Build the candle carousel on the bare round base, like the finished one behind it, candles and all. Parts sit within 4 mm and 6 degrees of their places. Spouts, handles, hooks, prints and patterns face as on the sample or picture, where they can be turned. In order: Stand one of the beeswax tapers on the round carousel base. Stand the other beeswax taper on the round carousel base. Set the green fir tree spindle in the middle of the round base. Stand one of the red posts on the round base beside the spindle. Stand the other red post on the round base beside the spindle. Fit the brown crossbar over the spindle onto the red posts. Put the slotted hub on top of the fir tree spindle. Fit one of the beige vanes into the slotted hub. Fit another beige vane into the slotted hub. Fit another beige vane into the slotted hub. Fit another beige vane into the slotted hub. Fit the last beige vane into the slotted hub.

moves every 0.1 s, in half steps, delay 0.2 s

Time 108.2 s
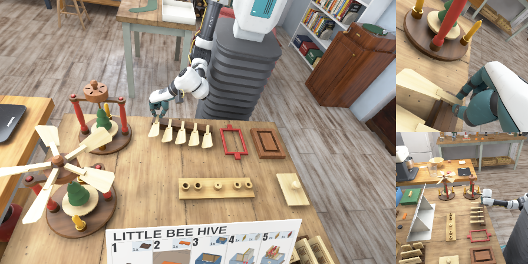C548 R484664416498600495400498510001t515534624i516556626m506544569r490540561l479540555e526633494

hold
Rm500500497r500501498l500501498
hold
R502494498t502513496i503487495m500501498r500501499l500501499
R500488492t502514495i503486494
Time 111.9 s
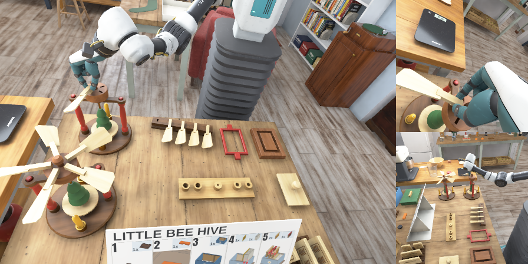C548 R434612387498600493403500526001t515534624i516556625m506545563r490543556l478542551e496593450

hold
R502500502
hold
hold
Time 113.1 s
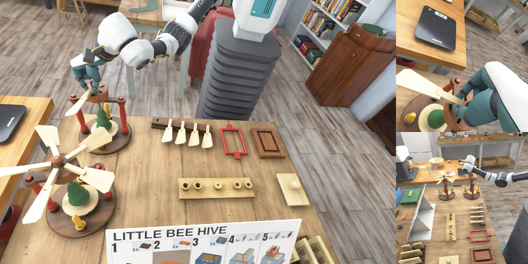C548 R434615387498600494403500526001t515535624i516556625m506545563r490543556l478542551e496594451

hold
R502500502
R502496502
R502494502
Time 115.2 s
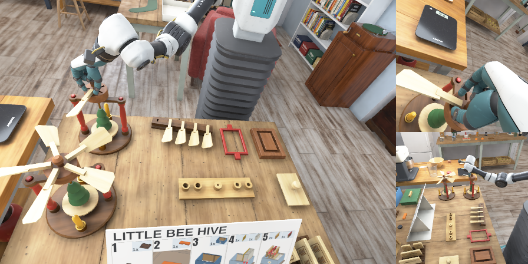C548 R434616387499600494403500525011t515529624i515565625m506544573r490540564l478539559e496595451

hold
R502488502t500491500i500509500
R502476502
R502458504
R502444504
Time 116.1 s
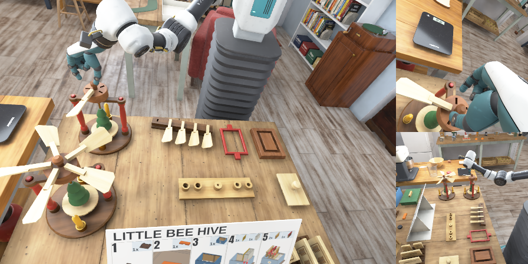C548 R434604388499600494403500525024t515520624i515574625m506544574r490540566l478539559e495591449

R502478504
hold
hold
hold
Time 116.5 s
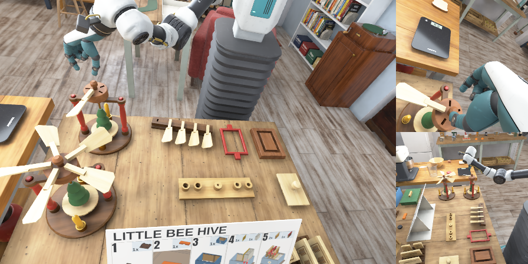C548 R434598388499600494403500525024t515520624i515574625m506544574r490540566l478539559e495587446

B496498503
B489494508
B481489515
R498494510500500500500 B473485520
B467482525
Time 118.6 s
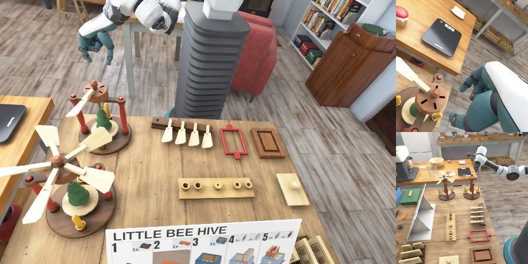C548 R439598401500600494400500498024t515520624i515574625m506544574r490540566l478539559e483587473

hold
hold
hold
hold
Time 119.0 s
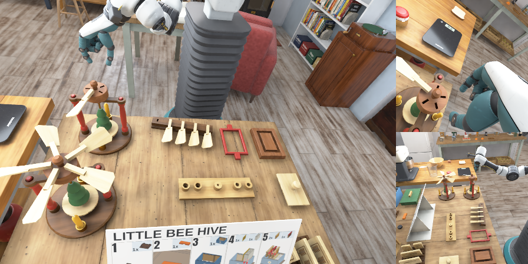C548 R440598401500600494400500499024t515520624i515574625m506544574r490540566l478539559e483587474

hold
hold
R512506506
R526522509498502502500
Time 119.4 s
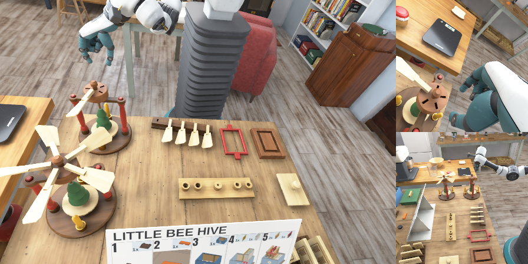C548 R440598401500600495400500498024t515520624i515574625m506544574r490540566l478539559e483587473

R548544515498504504500
R564562519498504504500
R582582522500504504500
R593594524500504504500
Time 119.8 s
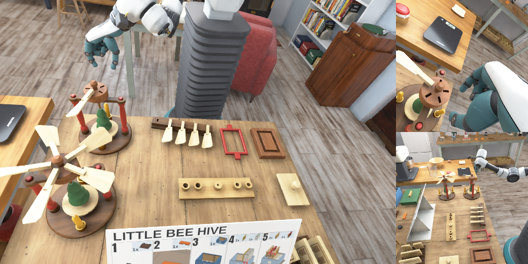C548 R444602402499600494400499500024t515520624i515574625m506544574r490540566l478539559e485592475

R601602524500506504500
R600602522502504502500
R598602522504504500500
R596602522504502498500
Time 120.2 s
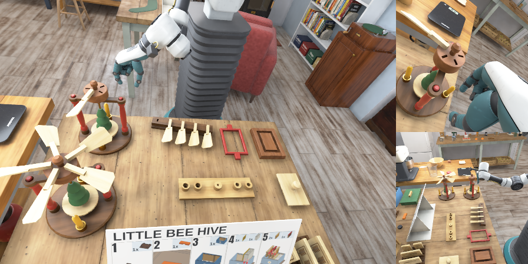C548 R462621406496600493400496503024t515520624i515574625m506544574r490540566l478539559e495606483

R597602524504502496500
R595600526504502494500
R587590524504502494500
R574576522506500496500
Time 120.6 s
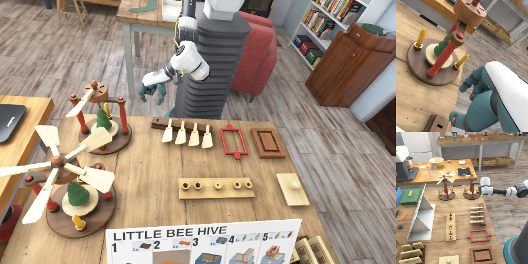C548 R481642411496600496400497505024t515520624i515574625m506544574r490540566l478539559e508614490

R554554517
R536534511502500498500
R516516506
hold
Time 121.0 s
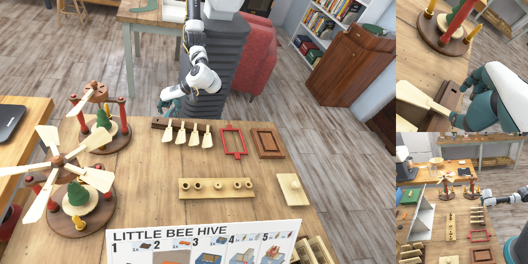C548 R495657415499600500400499505024t515520624i515574625m506544574r490540566l478539559e517616494

hold
hold
R502496502
R502502502t500505500i500496500
R502512502
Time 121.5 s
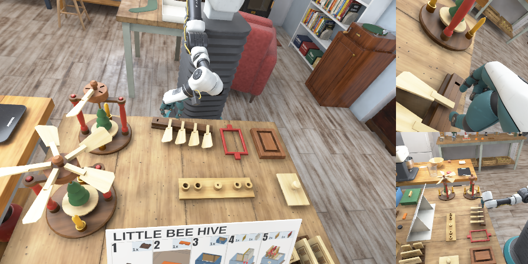C548 R498661416500600500400500505024t515520624i515574625m506544574r490540566l478539559e518617495

R502520502i500496500
R502526502t500504500i500496500
R502524502i500496500
R500516502t500503500i500496500
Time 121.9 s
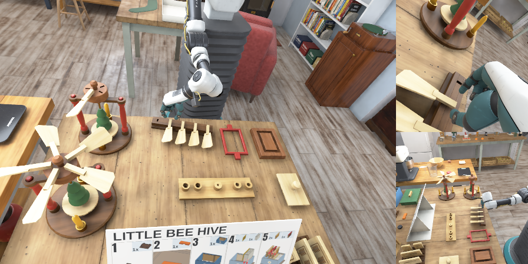C548 R498664416500600500400500505018t515524624i515570625m506544574r490540566l478539559e518617495

R500506502t500503500i500496500
R500500502t500503500i500496500
Rt500504500i500496500
Ri500496500
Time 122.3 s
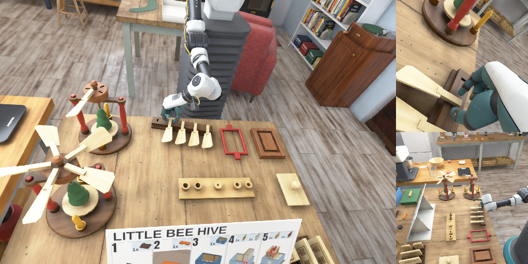C548 R498668415500600500400500505012t515528624i516566625m506544574r490540566l478539559e518617495

R502496502t500503500i500495500
Rt500504500i500495500
Ri501495500
R502496504498502500500t500504500
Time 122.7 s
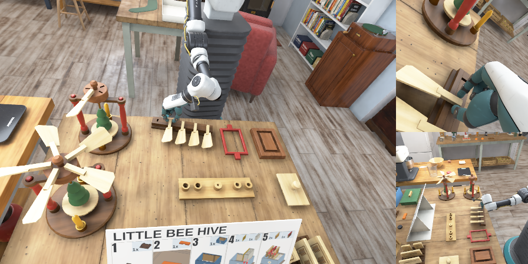C548 R498668416500600500400500505005t515532624i516561625m506544574r490540566l478539559e518617495

R502492504494504502500t500502499i500497499
R502484506492508504500t501506498i501493497m500500499r500500499l501500499
R502474504492508504500t501510497i502489496m500500497r500500497l501500497
R502466504
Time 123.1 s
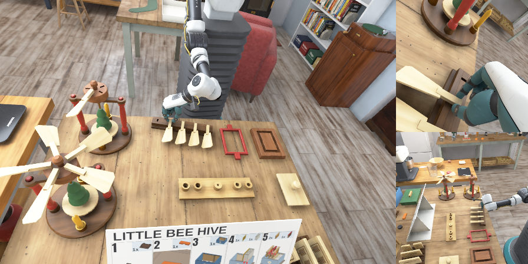C548 R498668416500600499400500506002t515534625i516558626m506544574r490540566l478539559e518617495

R502470502t501511497m500500497r500500497l501500497
R500482502i501489496m500500497r500500497l500500498
Rm500500497l500500498
Rm500500497r500500497l500500498
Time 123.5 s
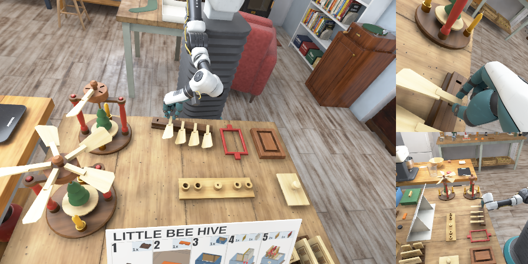C548 R498663416498600495401498510001t515535624i517557625m506544571r490540562l479539556e519618496

R502496502
R502494502500498500500t501512496i502488496m500500497r500501497l500501498
R496484500500494500500t501513495i502487495m500500497
R490474498498488500500m500500497l500501498
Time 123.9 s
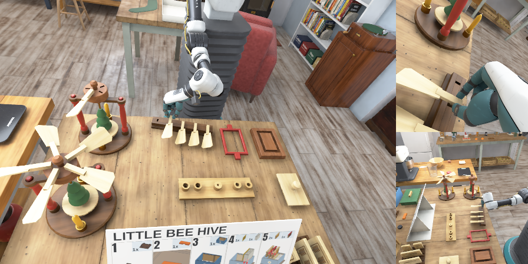C548 R498663416498600495401498510001t515535624i516557625m507544567r491540559l479539554e519618496

R478454494498478498500t502513496m500501497r499501499l500501499
R468438491498468498500l500501499
R454422487498460498500r499501499
R446412483496456500500
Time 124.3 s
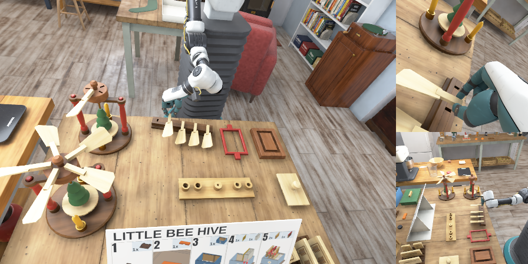C548 R496658415499600494400499502001t515535624i516557625m507545564r490541557l479541552e517619497

R440404481496454498500
R436400479498454498500r500502499
R429400475498454498500
R423400470498452498500
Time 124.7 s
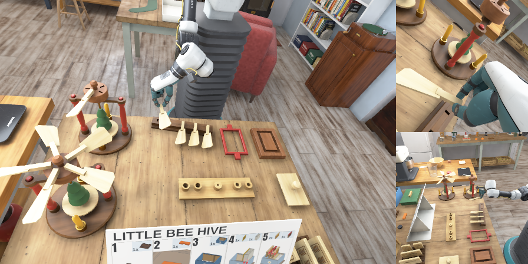C548 R486642411502600492404500473001t515535624i516557625m507545562r490542556l478541551e506620498

R413406464498452498500
R407416460498454498500
R399430454498458498500
R395442452500460498500
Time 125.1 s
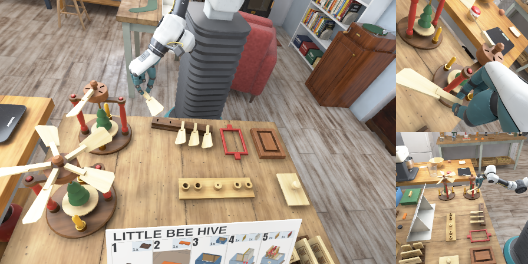C548 R470623405506600493418501443001t515535624i516557625m507545562r490543555l478542551e487614493

R401458456498464498500
R413468462498468498500
R439482473498476500500
R462486481498482500500
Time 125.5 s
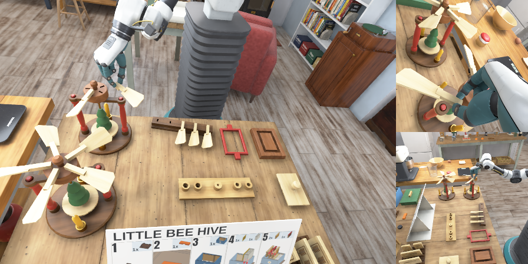C548 R452612396509599495435502424001t515535624i516557625m507545562r490543555l478542551e469600488

R486494492
R496496498
hold
hold
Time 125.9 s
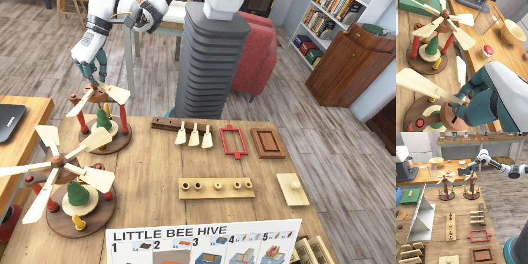C548 R440609390511599496448502414001t515535624i516557625m507545562r490543555l478542551e465593485

R502496504498500500500
hold
hold
hold
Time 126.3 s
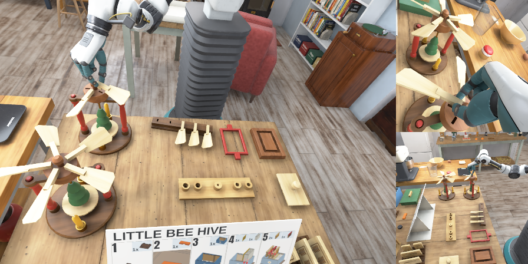C548 R440609390511599495448501414001t515535624i516557625m507545562r490543555l478542551e465593485

R504502502500500502500
R504506502500502506500
R504512504
R504514504500502504500
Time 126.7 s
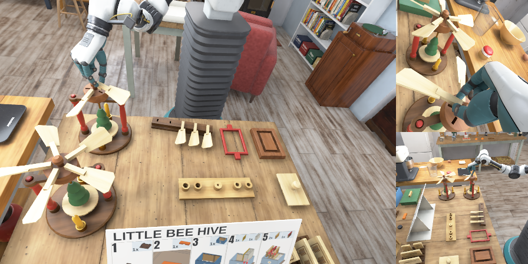C548 R440610390510599495448501414001t515535624i516557625m507545562r490543555l478542551e465593486

R504512504
R502508502
hold
hold
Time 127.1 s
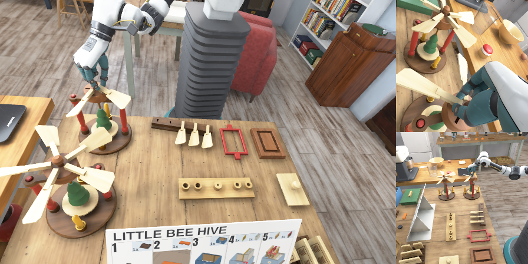C548 R441613390507600495447499415001t515535624i516557625m507545562r490543555l478542551e466595486

hold
R502502504t502515495i502486495
R502506504502498502500t502516494
R502512504i502485494
R502516504i503484494
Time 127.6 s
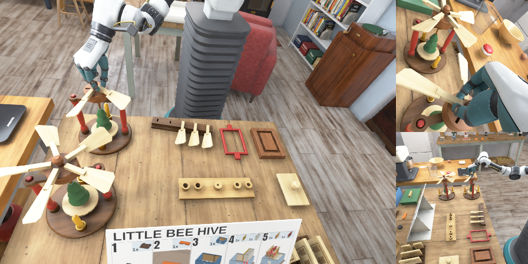C548 R441613390507600495447499415001t515535624i516557625m507545562r490543555l478542551e466596486

R502518504502500502500
R502516504
hold
hold
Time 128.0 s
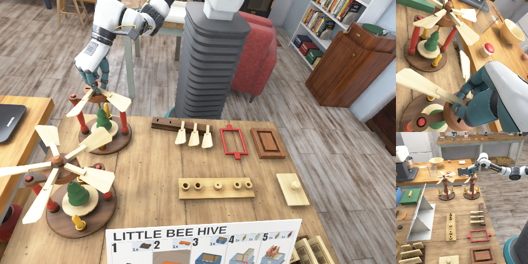C548 R441616390506600496448499415000t516536624i516557625m507545562r490543555l478542551e467596487

R502500504
R502494504
hold
hold
hold
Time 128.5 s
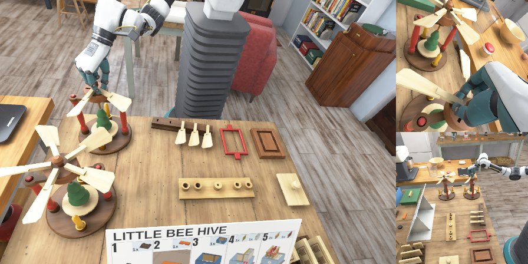C548 R441616390506600496448500415000t516536623i517557626m507545562r490543555l478542551e467597487

R502494504t501508498i501491497
Rt500501500i500499500
R502492502t500498500i500502500
R502492502t500497500i500504500
Rt500495500i499506500m500500502r500499502l500499501
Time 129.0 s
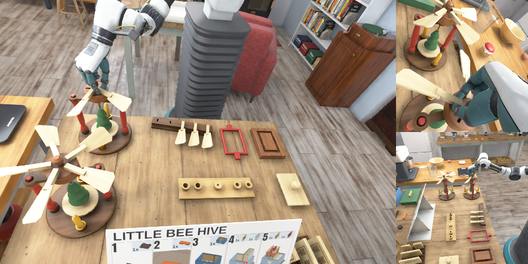C548 R441616390506600496448500415002t515534624i516558626m507545562r490543555l478542551e467597487

Rt500495500i499506499m500500504r500498504l500499503
Rt500497500m500499505r500497505
Ri499501500m500498507r500499506l501499505
Rm500499504r500499503
